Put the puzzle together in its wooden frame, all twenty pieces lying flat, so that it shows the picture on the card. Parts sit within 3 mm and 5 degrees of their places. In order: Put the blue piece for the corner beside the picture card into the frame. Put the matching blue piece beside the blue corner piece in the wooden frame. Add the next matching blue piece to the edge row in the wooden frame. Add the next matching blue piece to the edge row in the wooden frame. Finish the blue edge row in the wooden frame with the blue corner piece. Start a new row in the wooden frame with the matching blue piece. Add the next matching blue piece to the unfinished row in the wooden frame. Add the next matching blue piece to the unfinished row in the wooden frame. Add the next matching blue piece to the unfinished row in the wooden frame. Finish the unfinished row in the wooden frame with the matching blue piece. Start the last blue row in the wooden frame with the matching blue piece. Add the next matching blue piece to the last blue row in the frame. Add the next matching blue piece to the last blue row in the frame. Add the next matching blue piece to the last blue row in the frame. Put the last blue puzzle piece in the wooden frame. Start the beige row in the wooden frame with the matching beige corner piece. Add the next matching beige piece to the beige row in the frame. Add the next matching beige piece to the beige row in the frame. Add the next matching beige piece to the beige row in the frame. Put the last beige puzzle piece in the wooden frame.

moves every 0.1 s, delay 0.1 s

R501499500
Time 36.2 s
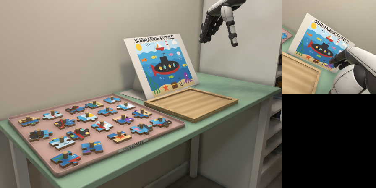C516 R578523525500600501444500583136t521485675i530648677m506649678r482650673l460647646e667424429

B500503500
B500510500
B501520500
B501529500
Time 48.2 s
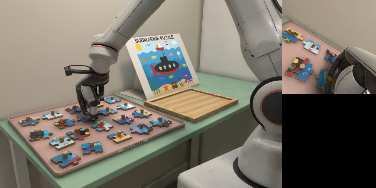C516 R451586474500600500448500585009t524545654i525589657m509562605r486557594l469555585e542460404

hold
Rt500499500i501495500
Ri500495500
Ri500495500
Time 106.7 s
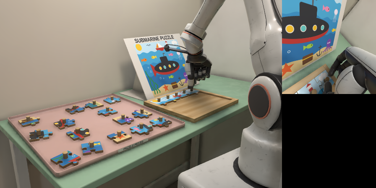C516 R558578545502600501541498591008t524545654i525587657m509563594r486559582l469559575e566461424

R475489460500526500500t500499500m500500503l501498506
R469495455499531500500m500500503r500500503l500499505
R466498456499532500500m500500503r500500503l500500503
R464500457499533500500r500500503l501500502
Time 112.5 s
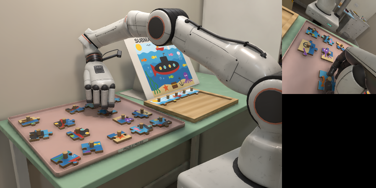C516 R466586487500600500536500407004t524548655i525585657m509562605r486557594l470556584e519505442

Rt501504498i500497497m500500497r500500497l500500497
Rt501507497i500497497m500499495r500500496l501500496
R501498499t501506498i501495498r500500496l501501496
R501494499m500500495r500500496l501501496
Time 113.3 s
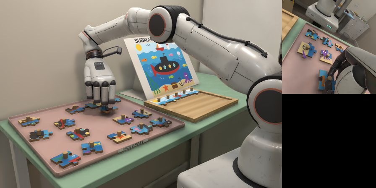C516 R468580487500600500539500408000t524550654i526580655m509562596r486558585l470557577e521499440

R538479491501475499500m500500496r499501496l500501497
R545488492500470498500t501504498i501496498m500501497
R548495494500468497500i501495497m500501497r500502498l500501498
R548499498500468497500t501506499i501494498m500502498
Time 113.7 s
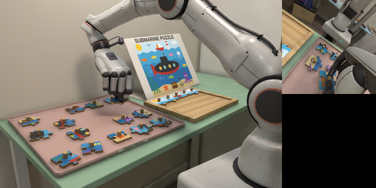C516 R481573484499600502566502425000t524550654i526580656m510562591r486558581l469559573e526485432

R547499501500468497500r500502499
R546499506500468496500i501495498
R545499509500468496500
R544499513500468497500
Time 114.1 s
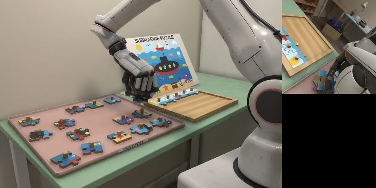C516 R503573485500600502596500471000t525551655i526580656m510564589r486561580l469559572e538468420

R544500517501468497500
R542502520501469497500
R537505521501472497500
R529511518501478497500
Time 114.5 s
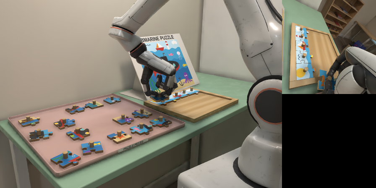C516 R519574492501600502599499512000t525551655i526580656m510564589r486561580l469559572e547461414

R521516514501484498500
R512515508501491499500
R505510502
R502505500501499499500
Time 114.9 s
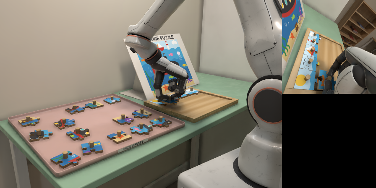C516 R529580498502600502593497537000t525551655i526580656m510564589r486561580l469559572e551459413

Rt500504498
R501500499501500500500t500502499i500497499
Ri500498499m500499502r499500502l501499502
Rm500499504r500499503l501499503
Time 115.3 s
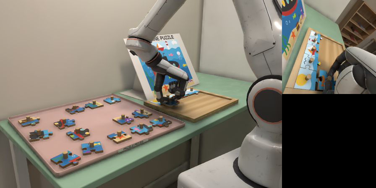C516 R529581499503600503593496538001t524550655i526580656m510564589r486561580l469559572e551459413

R500499500m500499504r500499503l501499503
R499500502497501501500
R498501503495502501500
R499502502
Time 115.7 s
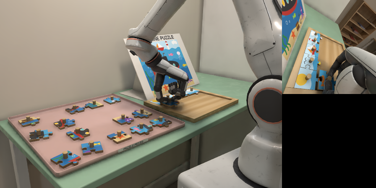C516 R529581499503600502593497537000t524550655i526580657m510563593r486559583l470558576e551460414

R501503500m500500501r500500501
R501503499500500501500
R501504500l500500501
R501504500
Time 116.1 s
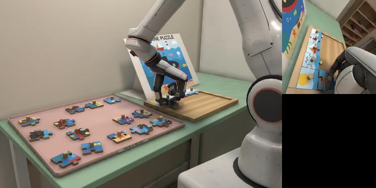C516 R528583499502600498593499536000t524550655i526580657m510562594r486559584l470558576e550461415

R501504499
hold
hold
hold
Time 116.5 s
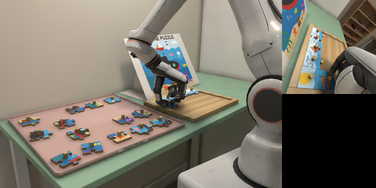C516 R528585499502600498593499536000t524550655i526580656m510562594r486559584l469558577e550461416

hold
hold
R500500499
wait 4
R501499499t500502499i500498499
Rt500501500i500499500
R501498500t500499500i500501500
R500498500i500501500
R500498500t500498500i500502500
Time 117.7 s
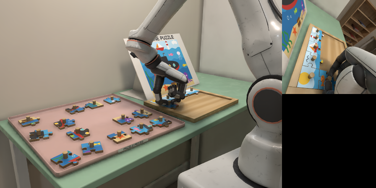C516 R528584499502600498593499536002t524549655i526582657m510562594r486559584l469558577e550461416

R501497499t500497500i500502500
R501496499t500496500i499504500
R501493499t500498500i499504500m500500502r500499502l500499502
R500488497500501500500m500499506r500499503l501498504
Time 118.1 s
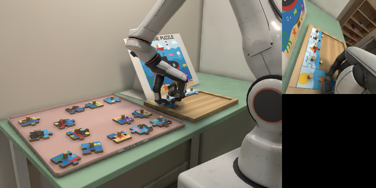C516 R528583499502600498593499536007t524545655i525585657m510562594r486559585l469558577e550461415

R497482488500503500500i500502500m499499508r500501504l501498504
R493479477500506500500t500499500i500502500m499500507r500501504l501498504
R489483461500510500500m500500503r500500503l500500503
R485490449500514500500m500500503r499499502l500500502
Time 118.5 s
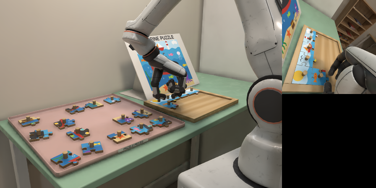C516 R526576492501600499595499530009t524545655i525589657m509561603r486559590l470555582e552458411

R483497443501516501500r499499502l500500502
R483503443500515501500r500499502
R487509454499512500500l501500501
R491513467498509500500r500499502
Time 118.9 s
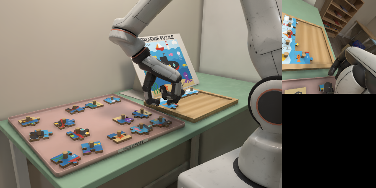C516 R519575469500600502600499508010t524544655i525589657m509561605r486558592l469555584e552456403

R496514481498505501500
R499512492
R500507498
hold
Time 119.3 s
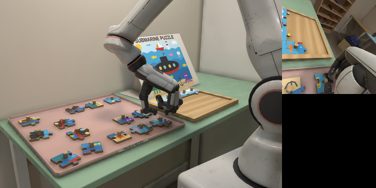C516 R517581461500600501600500502010t524544655i525589657m509561605r486557594l470555585e550457403

hold
hold
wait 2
R501499501
hold
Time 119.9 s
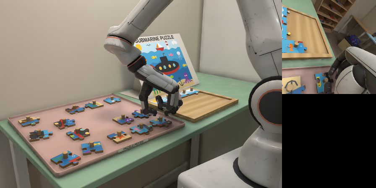C516 R516581462500600500600500502010t524544655i525589657m509561605r486557594l470555585e549457403

hold
hold
R501501500
R501502500
R502504500
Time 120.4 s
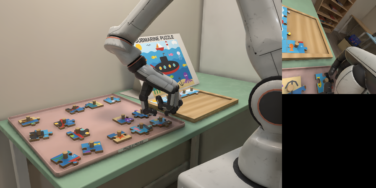C516 R517581462500600500600500502010t524544655i525589657m509561605r486557594l470555585e549457403

R502504500
R502504499
R501504499
R501504500
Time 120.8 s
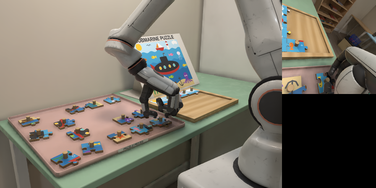C516 R517583462500600500600500502010t524544655i525589657m509561605r486557594l470555585e549457404

R501504500
R501504500
R501504500500501500500
R501504499
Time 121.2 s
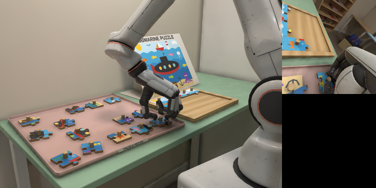C516 R517585462500600500600500502010t524544655i525589657m509561605r486557594l470555585e548458405

R501503499
R501502500
R501502500
R501499500
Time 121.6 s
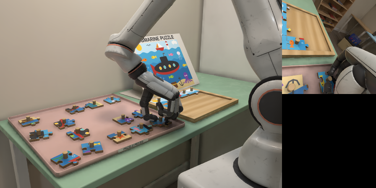C516 R517587462500600500600500501009t524544655i525588656m509561605r486557594l470555585e547458405

Ri499501501
hold
Rm500501500
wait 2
R500499500
R500498499500499500500t500503500i500497500
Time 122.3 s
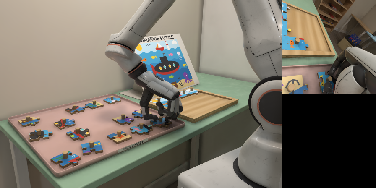C516 R517586462500600500600500501010t524544655i525589657m509562605r486557594l470555585e547458405

Rt501505500i501495500
Ri501494500
Rt500503500i501495500
Rt500502500i501495500
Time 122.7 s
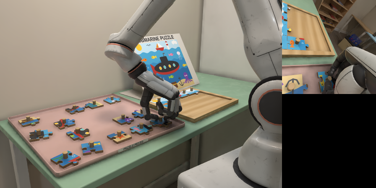C516 R517586462500600500600500502002t525549655i526583657m509562605r486557594l470555585e547458405

Rt499503500i500494500
R501500500t500499499i500499499
Rt500501498i500498497m500500499r500500498l500501499
Rt501504498i501496497m500500495r500500496l501500496
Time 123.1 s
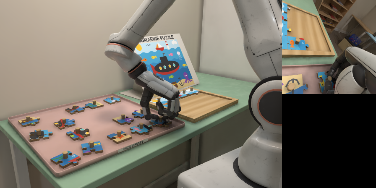C516 R517586462500600500600500502001t524549655i526581657m509562605r486557594l470555585e547458405

Rt501505498r500500496l501501496
R500499500t501506498i501495498m500500495r500500496l501501496
R500495500m500500496r500500496l501501496
R501489501m500500496r500501496
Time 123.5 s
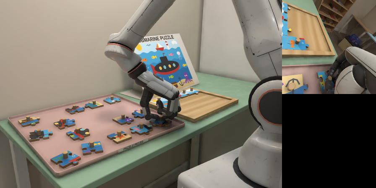C516 R517586462500600500600500502000t525550654i526580656m509562599r486557588l470556580e547458405

R503481504m500500496r500501496l500501497
R506477511m500500496r500501496l500501497
R512477524m500500496r500501496l500501497
R517481536500500499500m500500496r500501496l500501497
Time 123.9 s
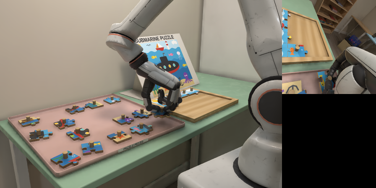C516 R519576467500600500600500502000t525551654i526580656m509562593r486558583l470558575e551456404

R520488544501500498500
R522494549m500502498r499502498l500501498
R523499550501499498500
R523501550
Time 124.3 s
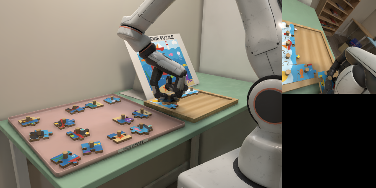C516 R528573488502600500600498503000t525551654i526580656m509564589r486560580l469559572e551459412

R521504547502500498500
R520507543
R515513533502499499500
R511516523
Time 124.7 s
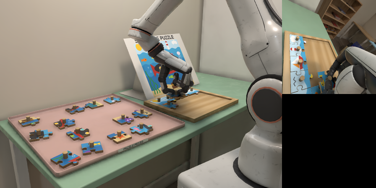C516 R537577506503600500600497503000t525551654i526580656m509564589r485560579l469559572e550464423

R506514511
R502510503
hold
hold
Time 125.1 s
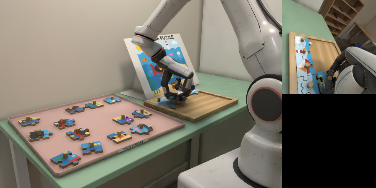C516 R538581509504600501600496503000t525551654i526580656m509564589r485560579l469559572e549466426

R501499500501500500500
hold
R501500499
R501501498499501501500
R501502498498502503500
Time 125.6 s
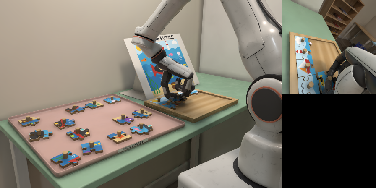C516 R538581509504600501600496503000t525551654i526580656m509564589r485560579l469559572e549466426

R501502499498501502500
R501502500499500501500
R501503500
R501504499
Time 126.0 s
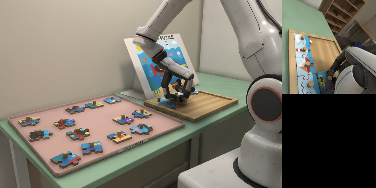C516 R538583509501600499600499502000t525551654i526580656m509564589r485560579l469559572e549467426

R500504499
R500503499
R501502499
hold
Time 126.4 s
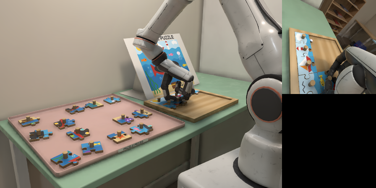C516 R538585509501600499600499502000t525551654i526580656m509564589r485560579l469559572e549467427

hold
hold
R501499499t501504499i500497499
Rt500501500i500499500
R501498500t500499500i500501500
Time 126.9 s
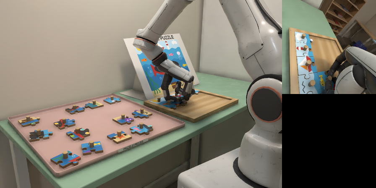C516 R538585509501600499600499502000t525550654i526580656m509564589r485560579l469559572e549467427

Rt500499500
R501498500t500498500i500502500
R501497499t500498500i500502500
R500496499t500496500i500503500
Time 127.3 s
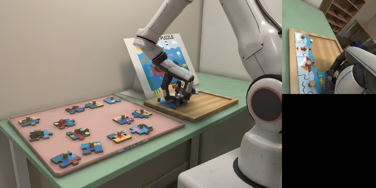C516 R538584509501600499600499502004t524548654i526582656m509564589r485560579l469559572e549467427

R500493499t500498500i499504500m500499502r500499501l500499501
R498489499m500499507r500500505l501498505
R492483494500499500500m500499508r500499505l501498504
R483479489500497500500t500499500i500502500m500500509r500498510l501498507
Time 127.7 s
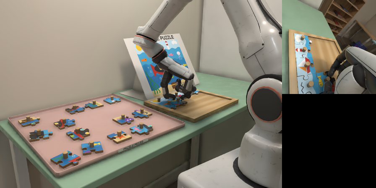C516 R538582508501600499600499502008t524546654i525586656m509563593r486559582l469558574e549466426

R471482481500495500500i500502500m500499507r500498507l500499505
R460488474500495500500m500498505r500499507l500500504
R453495470500494500500m500500503r500500503l501500502
R450498469500493501500m500500503r500500502l501500502
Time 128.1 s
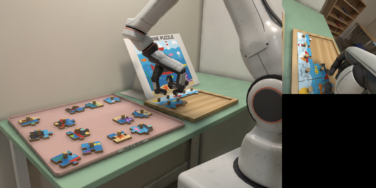C516 R523574499502600500600498509009t524545654i525589656m509561603r486557592l469556581e545463418

R450500468499493501500l501500502
R450500468499493501500
R450500468499492501500l500499502
R450500468499492501500
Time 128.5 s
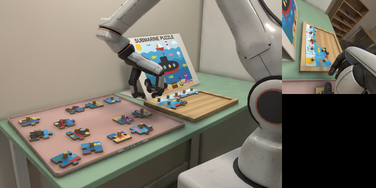C516 R504574488502600500598498518009t524545654i525589656m509561605r486557594l470556583e540464414

R450499469500493501500
R451500469500493502500l501500500
R450500468499493502500
R451500469499493501500
